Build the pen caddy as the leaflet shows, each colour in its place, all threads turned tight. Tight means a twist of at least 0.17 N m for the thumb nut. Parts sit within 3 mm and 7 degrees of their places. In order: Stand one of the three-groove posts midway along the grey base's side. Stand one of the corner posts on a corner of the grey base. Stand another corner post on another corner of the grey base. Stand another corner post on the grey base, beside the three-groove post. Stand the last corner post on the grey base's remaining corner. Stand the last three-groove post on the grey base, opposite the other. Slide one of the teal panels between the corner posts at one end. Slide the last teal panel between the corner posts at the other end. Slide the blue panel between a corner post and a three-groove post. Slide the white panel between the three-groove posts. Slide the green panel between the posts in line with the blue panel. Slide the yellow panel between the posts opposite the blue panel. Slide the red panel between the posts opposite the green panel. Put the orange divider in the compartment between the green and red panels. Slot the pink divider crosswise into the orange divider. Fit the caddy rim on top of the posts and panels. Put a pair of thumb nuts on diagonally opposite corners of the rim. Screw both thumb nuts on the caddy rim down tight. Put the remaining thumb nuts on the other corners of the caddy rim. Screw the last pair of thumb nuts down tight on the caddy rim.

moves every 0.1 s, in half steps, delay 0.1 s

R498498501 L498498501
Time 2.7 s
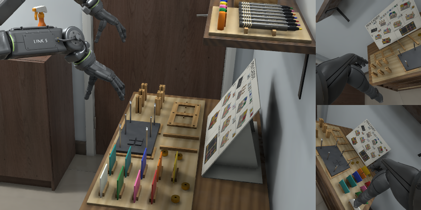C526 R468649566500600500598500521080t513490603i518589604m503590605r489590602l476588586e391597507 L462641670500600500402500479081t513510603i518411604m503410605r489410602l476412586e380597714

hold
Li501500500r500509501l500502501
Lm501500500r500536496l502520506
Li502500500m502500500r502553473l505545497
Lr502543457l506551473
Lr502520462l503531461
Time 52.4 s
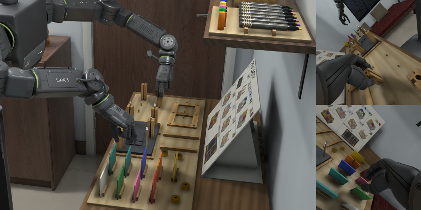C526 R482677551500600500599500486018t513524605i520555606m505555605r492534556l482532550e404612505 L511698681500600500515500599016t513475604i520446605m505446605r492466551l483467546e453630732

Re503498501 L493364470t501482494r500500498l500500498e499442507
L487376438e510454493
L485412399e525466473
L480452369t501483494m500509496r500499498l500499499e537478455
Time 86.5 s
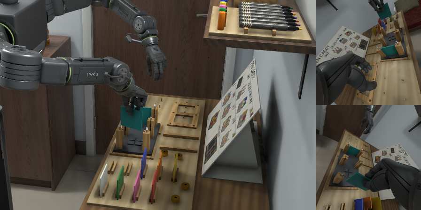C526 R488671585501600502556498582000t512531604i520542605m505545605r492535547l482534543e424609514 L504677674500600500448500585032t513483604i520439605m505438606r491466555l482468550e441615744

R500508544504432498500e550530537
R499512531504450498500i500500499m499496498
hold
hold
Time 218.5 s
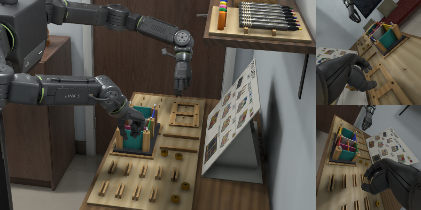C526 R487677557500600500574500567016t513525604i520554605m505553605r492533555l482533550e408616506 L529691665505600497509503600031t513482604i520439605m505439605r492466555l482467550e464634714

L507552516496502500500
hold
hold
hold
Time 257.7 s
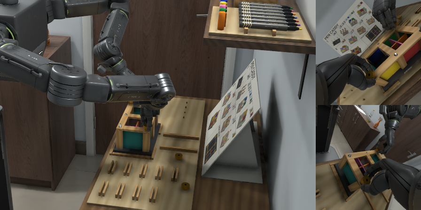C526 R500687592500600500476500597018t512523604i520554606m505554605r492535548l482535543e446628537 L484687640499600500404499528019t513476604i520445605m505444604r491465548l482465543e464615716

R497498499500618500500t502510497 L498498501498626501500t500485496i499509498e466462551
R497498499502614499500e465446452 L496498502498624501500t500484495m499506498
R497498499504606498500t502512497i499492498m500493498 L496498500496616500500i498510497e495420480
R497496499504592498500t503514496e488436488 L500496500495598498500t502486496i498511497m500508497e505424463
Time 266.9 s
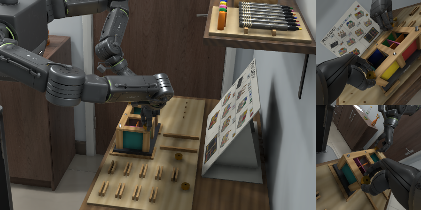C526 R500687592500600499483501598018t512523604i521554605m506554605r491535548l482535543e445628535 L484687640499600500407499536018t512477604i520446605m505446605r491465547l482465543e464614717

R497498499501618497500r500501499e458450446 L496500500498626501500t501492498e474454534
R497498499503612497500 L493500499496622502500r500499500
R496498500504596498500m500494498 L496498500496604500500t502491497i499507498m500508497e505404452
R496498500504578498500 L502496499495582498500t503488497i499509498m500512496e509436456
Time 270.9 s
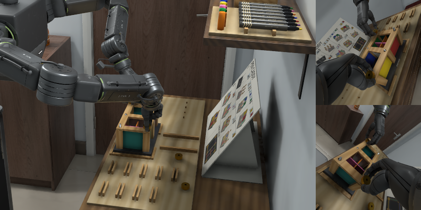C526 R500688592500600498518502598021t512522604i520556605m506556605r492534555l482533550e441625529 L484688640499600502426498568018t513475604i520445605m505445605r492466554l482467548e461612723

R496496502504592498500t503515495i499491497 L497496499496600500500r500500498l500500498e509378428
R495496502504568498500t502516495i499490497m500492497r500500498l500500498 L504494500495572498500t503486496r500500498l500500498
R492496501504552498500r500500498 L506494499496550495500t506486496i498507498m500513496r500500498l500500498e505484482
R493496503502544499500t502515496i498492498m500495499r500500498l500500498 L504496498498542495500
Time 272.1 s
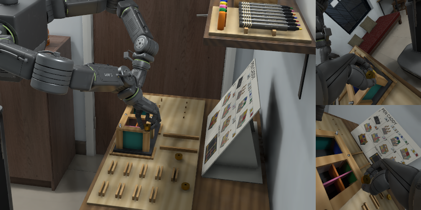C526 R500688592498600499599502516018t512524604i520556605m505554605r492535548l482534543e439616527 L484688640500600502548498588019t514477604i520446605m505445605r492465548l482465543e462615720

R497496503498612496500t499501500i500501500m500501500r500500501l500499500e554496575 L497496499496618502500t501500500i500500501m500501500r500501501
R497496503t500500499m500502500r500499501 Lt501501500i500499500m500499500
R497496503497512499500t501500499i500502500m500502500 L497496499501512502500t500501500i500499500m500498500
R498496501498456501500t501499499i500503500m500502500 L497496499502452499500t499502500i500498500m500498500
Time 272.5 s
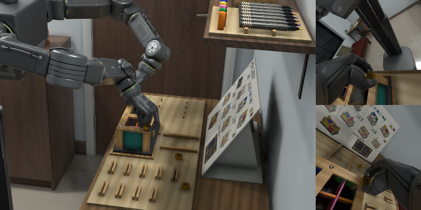C526 R500687592500600500593500463021t510522604i520556605m505555605r492535548l482534543e446617536 L484687640500600499588500548021t516478604i520445606m505445605r492466548l482465543e468618707

R497496499500408500500t501498500i500504500m500503500 L498496501502402499500t499502500i500497500m500497500
R496496500500378500500t501496500i500504500m500506500r500500502l500500501e453476440 L498496501502370499500t499504500i500495500m500495500r500500502l500501503
R495496498500362500500t501496501r500499503l500500503 L498496501500354500500t498503500e461440573
R496496500502376499500r500499503l501499503 L496496500496366502500i500497500r500500504l501502503
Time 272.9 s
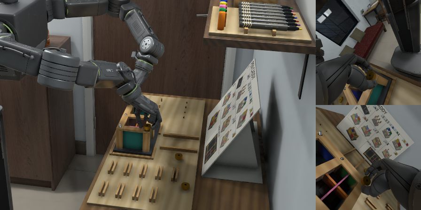C526 R500687593499600499599501510029t512519604i520561605m505560605r492534549l482533544e442615531 L484687640501600502553498585029t515482604i520441605m505440605r492466549l482466544e465617716

R499494498503408497500t501499501m501501500r500499503 L496494500494400501500l500501504
R502494499503438497500l500500501 L496494500496432500500
R501496497503456497500r500500502l500500501 L497496499498452501500r500500502l500500503e497444484
R501498497502462499500l500500501 L497498499500460500500
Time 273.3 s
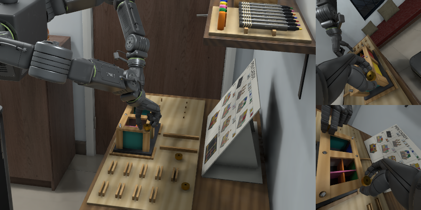C526 R499687592500600499581501558032t512517605i520561605m505562605r492533553l482533547e438609527 L484687640500600500500500600032t513483604i520439606m505438605r492466553l482467549e460606722

R500498500502464499500r500500502l500500501 L497500499500462500500r500500502
R500498500500466500500l500500501 L496498502500462500500e502430451
R498498501500466500500l500500501 L496498502500462500500
R498498501500456500500r500501501l500500502e493554485 L491500500501454502500
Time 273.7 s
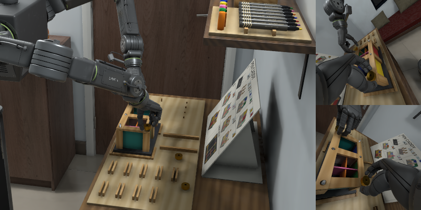C526 R500687592500600500568500573032t513517605i520561605m506562605r492533555l482533548e438608527 L484687640500600500478500598032t513483604i520439606m505438605r492466555l482467550e461595715

R496498502500434500500 L492500497501432502500
R496500502500414500500 L500498500499408498500e489630577
R496500502502394499500 L509496505499384494500
R496500502502378499500t500502500i500499500m500499500 L511496504499364494500i500501500m500501500e517592494
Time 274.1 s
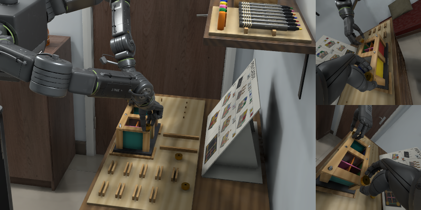C526 R500687592500600498537502593032t513517605i520561605m506562605r492534556l482533550e438618526 L482688640497600502443497582032t513483604i520439606m505438605r492466555l482467550e460604722

R496500502504378500500t500506500i500495500m500495500 L507496501498368495500t500495500i500506500m500505500e530564456
R496500502504394500500t500506500 L504498498498386495500e536536440
R496500502504424500500t500506500i500495500m500495500 L499498498498420495500i500506500m500505500
Rt500503499i500499500m500499500 Lt500496500m500504500e519500460
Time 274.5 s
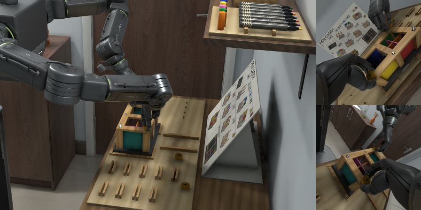C526 R500687592500600500474500597022t513522605i520557605m506557605r492534556l482533550e444627535 L484687640499600500404499527023t513479604i520444606m505443605r492466555l482467550e463617720

Rt500509497i500496499m500496498r500500499l500500499 L496498500501480497500t500496499i499503499m500502499
Rt501516495i499494498m499494497r500500497l501500498 Lt501489497i499505498m500504498r500500498l500500498
Rt501518494i499492498m499493497 Lt502483495i499509497m500507497
Rt501518494m500493498l501501498 Lr500500497l501500498
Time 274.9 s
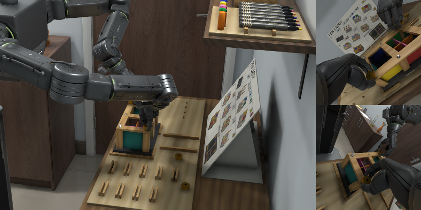C526 R500687592500600501463499593019t513524604i520555605m505556604r492534554l482533548e447628539 L484687640500600500401500513019t512477604i520445605m505445605r492466554l482467549e465617715

R498498501497504499500r499500498l501500498 L498498501500506500500t503484495i498510497m499509497l501499498
R499498503497524499500t500517495r499500498l500500498 L498500501501528502500t503484495r500500498
R499498503497552499500i499493498r500500498l500500498 L499500503501556502500r500500498l500500498
R499498503497588499500 L499500503501594502500t503483495r499500498l500500498e466476561
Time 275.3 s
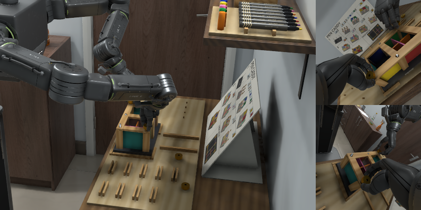C526 R500687592500600500469500595018t513524604i520555605m506555605r492534551l483533546e446628538 L484687640500600500402500521018t512477604i520446605m504446605r492466551l483466547e465616715

R499498503497612499500r500500498l500500498 L499500503500620500500
R499498503500618500500e462454445 L496500502498626501500t501484496m501506498r500500498l500500498e473440537
R499498503502612499500t501515495i499494498m499494498r500500498l500501499 L496500500496620502500
R499498503504600498500t501514496r500501498l500501499 L494500501496608502500t500486496i499509498r500499498l500499498
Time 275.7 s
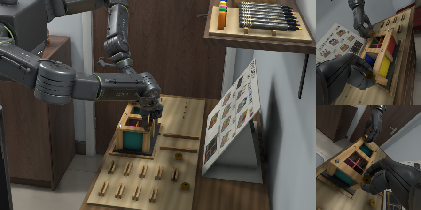C526 R500688592499600497527503596018t512524604i520555605m506555605r492534549l482533544e440623528 L484688640499600502434498575018t513476604i519446605m505445605r492466549l482466544e460611724

R498496501504580498500i499495499m500495498 L501498502497584499500t501488496m500507498e511396431
R498496501504560498500l500501499 L505496502497562497500t503489497i500507499
R499496503502550499500r500501499 L507496501497550497500t504490498i500504499m500507498r500499499e501522508
R499498503502546499500t501512497m500496499 L503498501497548499500t501491497
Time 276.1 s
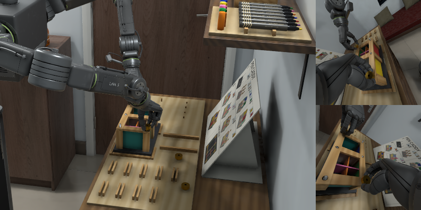C526 R500687592499600499566501575018t512524604i521555605m506555605r492535548l482535543e438614526 L484688640499600501476498597018t514476604i520447606m505445605r492465547l482465543e460596717

R500498504500544500500t501508498i498496499m500497499 L501498502498548501500t498492498i499504499m500504499r500499500
R501498502500544500500t502509498m500496499r499501499 L501498502498548501500t497493498i499503499m500503499
R498498501500564500500t503511497i499497499 L498498501500568500500
R498498501500594500500 L498498501500600500500t496494498e522572477
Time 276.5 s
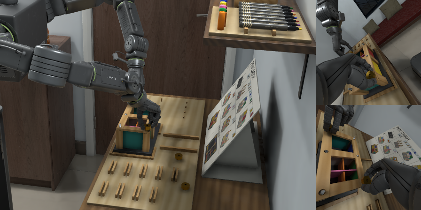C526 R500687592499600499583501556019t511523605i520555605m506555605r491536547l482535543e438612526 L484688640500600501503499600019t515477604i521446606m505445605r492464547l482465543e460606722

R501498502500622500500t503509498m500497499 L498498501500630500500
R503498501499638498500t503509498m500495498e544528555 L498498501499648503500t497494498i499506498e545544416
R501498502500630496500t501504499i499498499m500498499e554508570 L498498501497638503500t499497499i499503499m500502499
R500498500498610496500t500501500i500501500m500501500 L497496499497616503500t501500500i500500501m500501500
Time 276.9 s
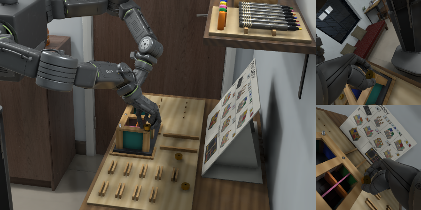C526 R500688593497600500600503494019t512524605i520555605m506556605r491536547l482535543e441616530 L484688640502600501567498574019t513476604i521445606m505445605r492464547l482465543e465616716

R500496500498562496500t500500499e530492546 L497498499499566503500t501501500i500499500m500499500
R498496501497508499500t501500499i500503500m500503500e513494525 L496498500501508502500t501502501i500499500m500499500e505496487
R498496501498450501500t501499499i500503500m500503500 L496496502502446499500t500503500i500498499m500498500e487486534
R496494500498404501500t501498500i500504500m500504500 L496494502502398499500t500504500i500497500m500496500e470472570
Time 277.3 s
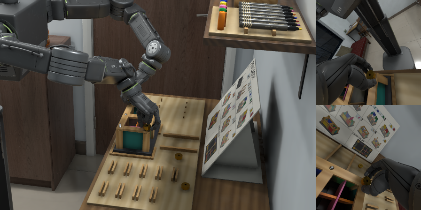C526 R500687593499600500594501465024t510521604i520557605m506558605r491536547l482535543e447615537 L484688640500600500587500550023t514479604i521443606m505443606r492464547l482465543e469618707

R495496498500376500500t502496500i500504500r500500501l500500501 L496496502500366500500t499504500i500495500m500495500r500501503l500501502e461464584
R495496498500362500500r500498505l500498504 L496496502498352501500l500502504
R497496499502378499500t501498500r500499504l500499503 L496494500496370502500r500502504l501502504
R499494498503410497500r501498504l501499505 L495494498495404502500t499501500r500501505l500500502
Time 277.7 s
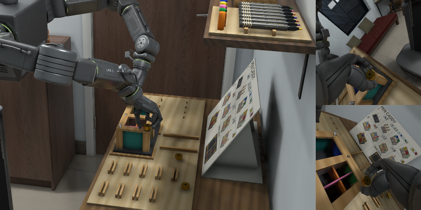C526 R499687593497600499598503522031t512518604i520561605m506561605r491535548l481534544e441612529 L484687641501600502542497591031t514482604i521439606m505439606r492465549l482466545e463612718

R502494499503438497500r500499504 L497496497496434500500l500500501
R502498499502454499500r500499504l501499503 L497498499498452501500l500500501
R502498499502462499500r500500503 L497498499500458500500i499501500r500500502l501501502
R499498498502464499500l500500501 L497498499500460500500l500500501e503430453
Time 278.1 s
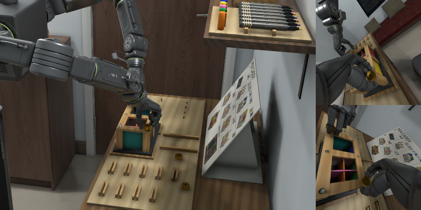C526 R500687593499600499577502564032t512517604i520561605m506561605r492533554l482533549e439608528 L484687640500600501493499600032t513483604i521438606m505438606r492466554l482467548e460602720

R497498499500464500500e497528493 L496498502500462500500l500500502e502444460
R497498499500462500500 L494498501500460500500
R498500501500446500500e495574485 L490500498501446502500
R498500501500426500500 L495500498500422500500
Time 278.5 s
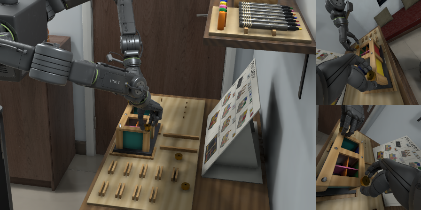C526 R500687592499600499562502578032t512517604i520561605m506561605r492534555l482533550e438611527 L484687640499600501471498596032t513483604i520439606m505438606r492466556l482468550e460593714

R498500501500408500500 L503498501499398498500
R496500502502388499500 L511496504499376494500
R496500502504374498500t500502500i500498500m500498500 L510496502498362495500t500497500i500505500m500503500e523578479
R496500502504384500500t500504500i500496500m500495500 L506496499498374495500t500495500i500507500m500506500e532556450
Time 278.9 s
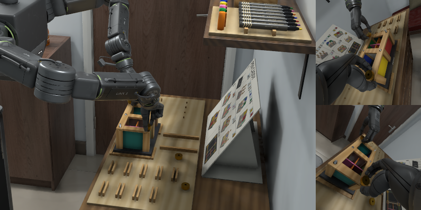C526 R500687592499600497515503599032t512517604i520561605m506561605r492534555l482533550e440623528 L483688641497600502425497566032t513483604i520439606m505438606r492466556l482467550e460609724

R496500502504408500500t500504500 L501498497498400495500e535522440
R496500502502462499500t500504500i500496500m500495500 L497498499498458496500t500496500m500505499
R496500502499516498500t500503500i500496500 L496500500499518498500t500498500i500503499m500501499
R496500500497572499500t500503500e470484452 L496500500500576500500t501494499i500505499m500503499r500500499e477476541
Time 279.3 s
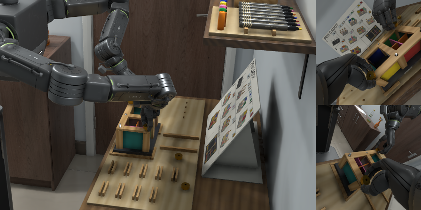C526 R500687593500600499471501596022t512521604i520557605m506555605r492534555l482533550e446628537 L484688640499600500403499524022t512479605i520445606m505445605r492466556l482467550e464615717

R496498500499606498500i499500500 L496500502500616500500t501487496i499509497m500505498r500500498l501500498
R497498499500618500500t502509498i499498499m499496498r500500498l500500499e458454442 L496500502500628500500t502483495i498511497m500508497r500500497
R498498501502616499500t503515496i499494498m499492497l501500498 L496498500498626501500t501485495
R496496502504604498500t503516495i499493498r500500497 L494498501496612502500t501487496r500500498l501500498e503390448
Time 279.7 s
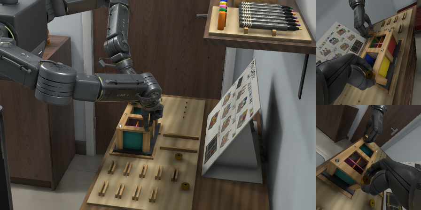C526 R500688592499600497526503597019t512523604i520556605m505554605r492534554l482533549e440624529 L484688640498600502433497574018t513476604i520446606m505445605r492466553l483467548e460610723

R495494502505582498500t503516495i499491498m500492497l501500498 L501496502495586498500r500500498e509400432
R493494503505562498500m500494498r500500498l500500498 L504494500496564495500t504488497r500500498l500500498e508456464
R495494504504550498500r500500498l500500498e502476504 L504494500496550495500t506488497i499508497m500510497r500500498l500500498
R495496504500544500500r500500498l500500498 L502496499497546497500t504488497m500507498r500500498l500500498
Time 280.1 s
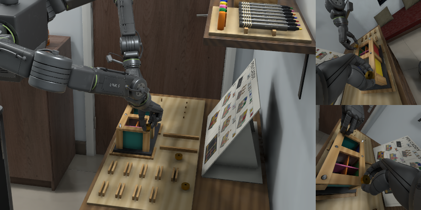C526 R500688592499600499566501575017t512524604i520556605m505553605r492533552l482533547e438614526 L484688640499600502476498597018t512477604i520447606m505446604r492467551l483467546e461596716

R496496506500542500500m500493497r500500498 L499496503497546499500t501488497i499507498m500504499r500500498e496594546
R496496506500542500500t504514496i499492498r500500498l500501498 L499496503497546499500t500489497i499506498m500503499r500499498l500499499
R495498504500560500500i499493498m500494498r500501498 L497496503499564498500t499490497l500499499
R497498503500592500500t505514496 L499498503500598500500t498491497i499506498
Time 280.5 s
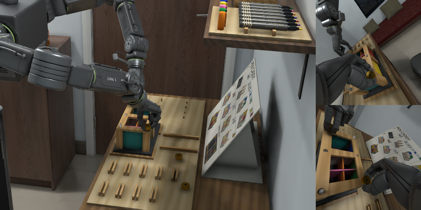C526 R500688592499600499582501557017t510524604i520555605m505553605r492533549l482534544e437613526 L484688640500600501502499600018t515477604i520446606m505446605r492466549l482467544e460608722

R497496503500620500500t505513497i499494498r500501499l500501499e529532531 L499498503500628500500t498492498m500503499r499499499l500499499e534566445
R498496505499636498500t505511497e545528552 L496496502498646501500t498492498i499508498m500504498e546544418
R500496504500632496500t503506499i499496499m500497499e554506570 L498496501496640502500t499496499i499504499m500502499e543524406
R500496504498612496500t499500500i500499500m500501500l500499501 L498496501497618503500t501500500i500501500m500501500r501501501l500501501e539504406
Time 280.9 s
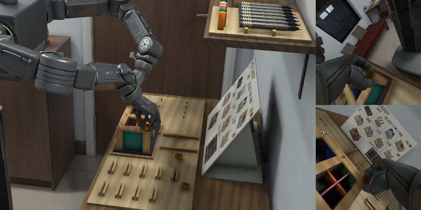C526 R500688592497600500600503496018t511524604i520555605m505553605r492534548l482535543e441617529 L484688640501600502565498576018t514477604i520446606m505445605r491465548l482466543e464618717

Rt499500500i500501500e535496552 Lt501501500i500499500m500499500e524486432
R497496503497512499500t501500499i500502500m500502500 L498496501500512500500t500501500i500498500m500499500
R496496502498456501500t502500499i500504500m500502500e482488475 L498496501502452499500t500502500i500498500m500498500
R496494500500408500500t502499500i500504500m500503500 L498494501502402499500t500503500i500497500m500497500
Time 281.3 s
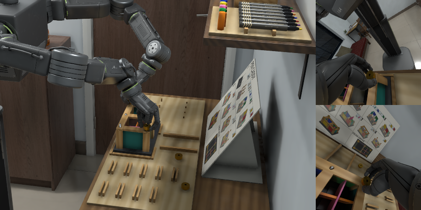C526 R500687593499600501593501462022t509521604i520556605m505555605r492534548l482534544e446617537 L484688640500600500588500547022t515478604i520444606m505444605r493466549l482467544e469617706

R496494500500378500500t502496500i500504500m500507500r500499503l500500501e456478441 L496496502502370499500t499504500i500495500m500495500r500500502l500500501e461476584
R496496500500364500500t502495501m500505500l500500503 L498494501499354498500t498503500r499501502l500500503
R497496499502376499500t502497501 L497494499497366499500r499500504e464434556
R499496498503406497500r499501504 L495496498494398501500m501499500
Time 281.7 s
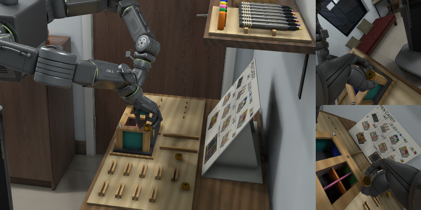C526 R499687593497600499596503529031t512517604i520561605m505561605r492533551l482534546e440613529 L484687641501600503535497594030t514482604i520439606m505439605r492467551l482467546e463613718

R504494498503434497500l500500501 L497496497494428501500i500500499r500500502l500500501
R504496498501450497500t500501500l500500501e502482505 L497498499497448499500t499501500r500500502l500500501
R502498499502458499500r500500502l500500501 L497498499500454500500l500500501
R500498500502460499500l501500501 L498498501500456500500l500500501e503420448
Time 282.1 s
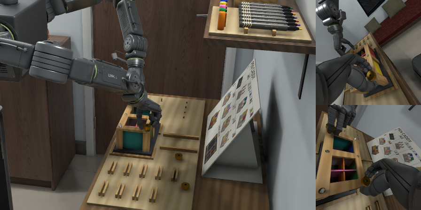C526 R500687593499600499577502564032t512517605i520561605m505562605r491534554l481534548e438609527 L484687640500600501492499600031t513483604i520439605m506438605r492467554l482467548e460603721

R497498499502460499500 L496498502500458500500r500500501l500500501e502442460
R497498499499454498500l500500501e498552490 L491498500501452502500l500500501
R498498501499436498500l500500501 L489500496499432503500
R496500502500416500500 L497500499499410498500l501500501e490626575
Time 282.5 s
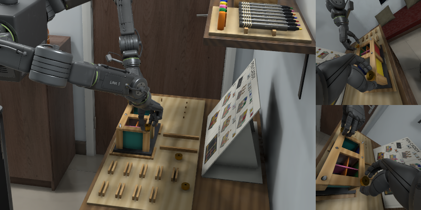C526 R500687592499600499559501581031t512517605i520561605m505562605r491534555l482534549e438612527 L483687640499600502468498595032t513483604i520438605m506438605r492467555l482467549e460594715

R496500502500396500500 L508496503498386495500
R496500502502378499500 L511494504499366494500
R496500502504378500500t500506500i500496501m500495500l501499501 L507496501498366495500t500496500i500504500m500505500e529564463
R496500502504392500500 L504498498498384495500
